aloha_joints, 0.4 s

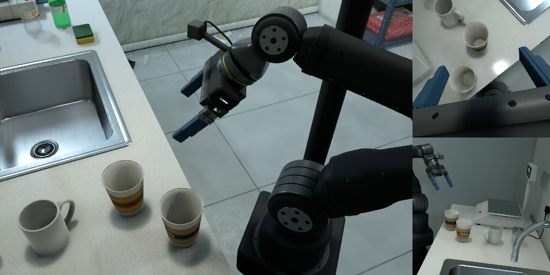R joints 93 -42 121 14 61 155, 53 -239 284, 17 -65 -74, -95 -31 6, 110. Camera 539 6 733, -67 -28 -69, -38 92 0
[1.625, -0.737, 2.113, 0.238, 1.062, 2.708, 1.00]

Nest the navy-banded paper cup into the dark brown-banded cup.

[1.371, -0.643, 2.195, 0.189, 1.053, 2.718, 1.00]
